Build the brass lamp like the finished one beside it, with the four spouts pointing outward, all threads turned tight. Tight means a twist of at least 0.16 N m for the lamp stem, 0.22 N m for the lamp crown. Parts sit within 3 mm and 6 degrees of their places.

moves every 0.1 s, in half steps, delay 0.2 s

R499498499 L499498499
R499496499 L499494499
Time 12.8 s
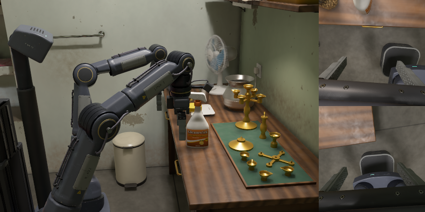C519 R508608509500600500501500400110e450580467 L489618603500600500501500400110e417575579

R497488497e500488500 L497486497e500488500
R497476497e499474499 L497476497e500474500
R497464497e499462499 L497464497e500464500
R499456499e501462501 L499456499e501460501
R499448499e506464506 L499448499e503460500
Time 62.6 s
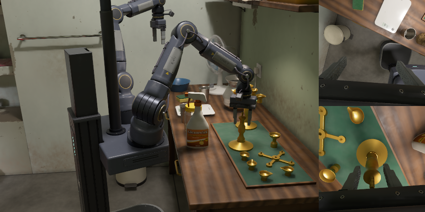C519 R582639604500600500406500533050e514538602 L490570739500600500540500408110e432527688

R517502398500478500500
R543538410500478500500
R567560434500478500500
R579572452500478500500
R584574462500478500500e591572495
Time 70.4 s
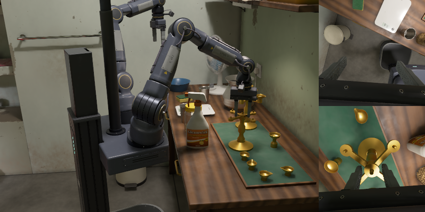C519 R582634606500600500404500527054e514537601 L490570739500600500540500408110e432527688

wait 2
R500470497500498500518
R503438497500492500500e480486489
R514422497501460499500e490484473
R533422496500424500500e513490462
R562462492500408500500e551512469
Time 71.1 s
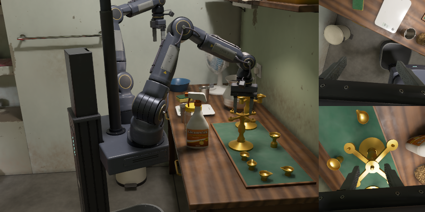C519 R583626606500600500402500521054e511535597 L490570739500600500540500408110e432528688

R583510490500406500500e578536485
R583546490500404500500
R574566492500406500500
R566574493500406500500
R564578493503406500500
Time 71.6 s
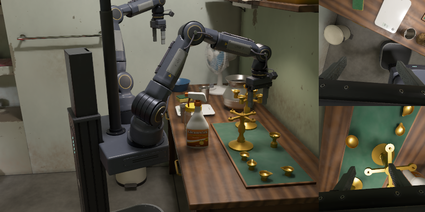C519 R601625604500600499422499438072e530544592 L490570739500600500540500408110e432527688

R558578493501410499500
R552576493501414499500
R535564496501442499500
R517550497500470500500
R504526499
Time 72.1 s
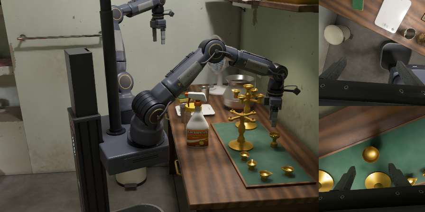C519 R618646602499600500493500400072e547560588 L490570739500600500540500408110e432527688

hold
R499498499501500499500
hold
hold
R497522500
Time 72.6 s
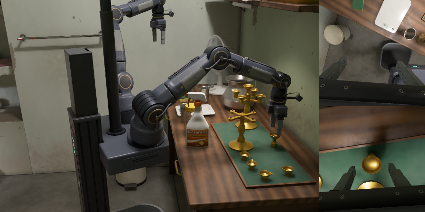C519 R619651602500600500502500400072e548562588 L490570739500600500540500408110e432527688

R497544500
R496548499
R497536497
R499518499
hold
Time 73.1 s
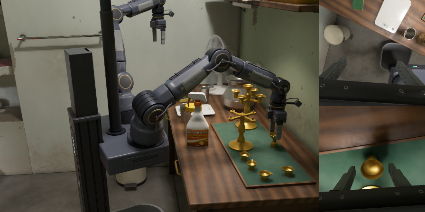C519 R619660602499600500501500400072e550566589 L490570739500600500540500408110e432527688

hold
hold
R499500499500500500460
R499500499500500500460
R499498499500500500460
R499498499500500500460
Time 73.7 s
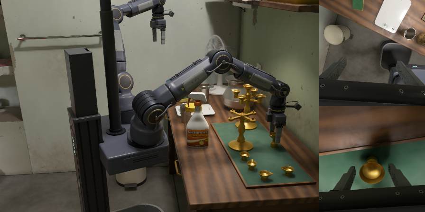C519 R619661602500600500501500400067e551567589 L490570739500600500540500408110e432527688

R499498499499500499460
R499498499500500500490
R499498499500500500490
R499498499500500500490
hold
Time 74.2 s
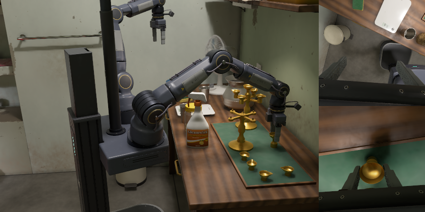C519 R619661602500600500501500400049e550567589 L490570739500600500540500408110e432527688

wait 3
R499468499
R499440499500490500500
R497430500501456499500
R496438499501422499500e487472484
R493444499500408500500
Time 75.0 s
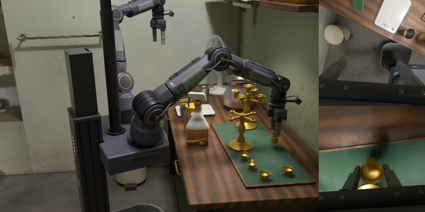C519 R619651602500600500517500401049e548562587 L490570739500600500540500408110e432527688

R487444501500402500500
R480446500500404500500
R475448500500404500500
R470452501500402500500
R467452501500402500500
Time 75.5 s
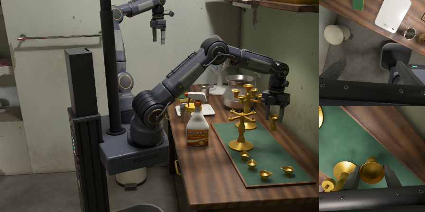C519 R615637602500600500587500451049e544553581 L490570739500600500540500408110e432527688

R467454501500404500500
R466454503500404500500
R465456501500404500500
R465454501500402500500
R465456501500404500500
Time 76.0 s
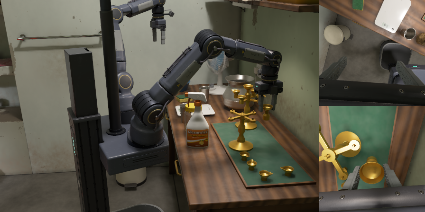C519 R606625603500600500591500542049e537545572 L490570739500600500540500408110e432527688

R463458503500404500500
R460458503500402500500
R458460503500402500500
R453470501499404501500e473482479
R452478503499406501500e475482480
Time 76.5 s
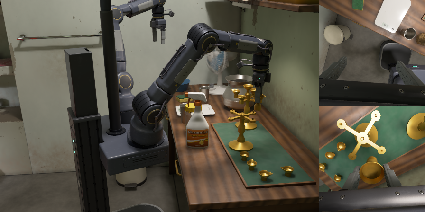C519 R596614604500600500522500598049e530539564 L490570739500600500540500408110e432527688

R462486504501430501500
R475494500501454501500
R479500499500466500500
R482500501500470500500
R482502501500468500500
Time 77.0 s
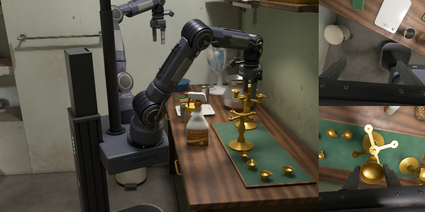C519 R587611605500600500462500593049e525536559 L490570739500600500540500408110e432527688

R480504500500468500500e511512469
R482518499500470500500e528528449
R486530497501476501500e534534452
R492520500501486501500e523524472
hold
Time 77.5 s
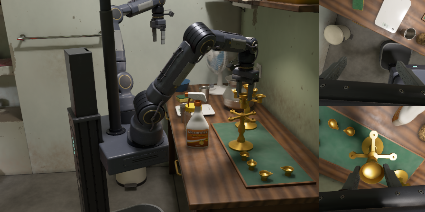C519 R582615605500600500438500578049e529540550 L490570739500600500540500408110e432527688

hold
hold
R499502499
R499506499
R499510499
R497512500
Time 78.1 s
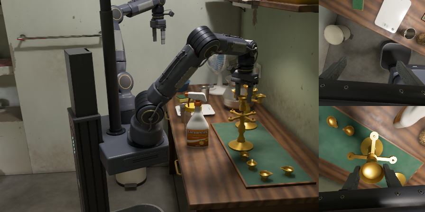C519 R582617605499600500436500577049e530541549 L490570739500600500540500408110e432527688

R497514500
R499512499
R499506499501500499500
hold
hold
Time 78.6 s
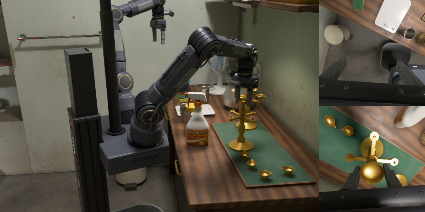C519 R582620605499600500436500577049e531542549 L490570739500600500540500408110e432527688

R499502499500548500500
R499502499500596500500
R499502499500612500500
R499502499500614500500
R497502500500614500500
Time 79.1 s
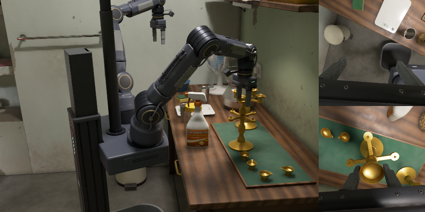C519 R582620605500600500477500597049e529540551 L490570739500600500540500408110e432527688

R497502500500614500500
R497502500500616500500
R497502500500616500500
R499502501500616500500
R499502501500614500500
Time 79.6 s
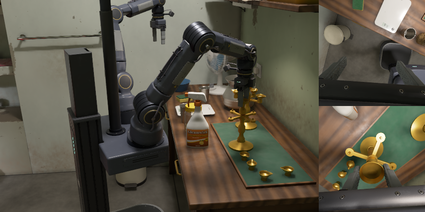C519 R582620605500600500575500566049e526537556 L490570739500600500540500408110e432527688

R499502499500614500500
R499502499500616500500
R499502501500616500500
R499502501500616500500
R500502500500614500500
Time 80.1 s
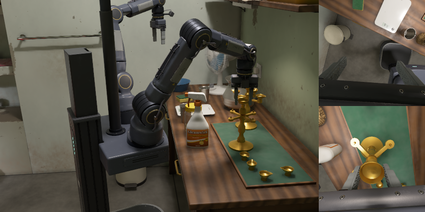C519 R582620605500600500594500465049e524535560 L490570739500600500540500408110e432527688

R500502500501616499500
R500502500501616499500
R500502500500618500500
R500502500500616500500
R500502500500614500500
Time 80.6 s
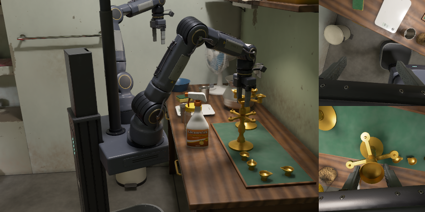C519 R582620605500600500513500401049e521533565 L490570739500600500540500408110e432528688

R499502499501614499500
R499502499501618499500
R500502500500618500500
R500502500500616500500
R499502499500616500500
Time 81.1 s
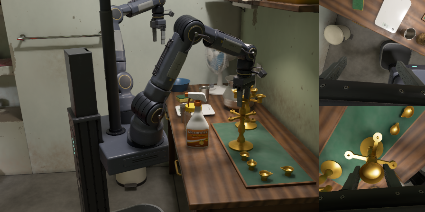C519 R582620605500600500419500441049e519532570 L490570739500600500540500408110e432527688

R499502499500612500500
R499502499500616500500
R499502499500616500500
R499502499500616500500
R499502499500608500500e487502541
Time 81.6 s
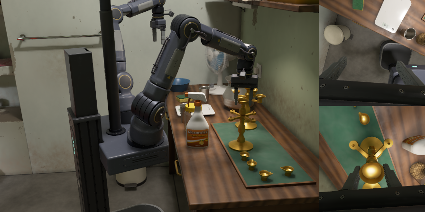C519 R582620605500600500410500544049e516531577 L490570739500600500540500408110e432527688

R499502499500570500500
hold
hold
hold
R499504499500500500513
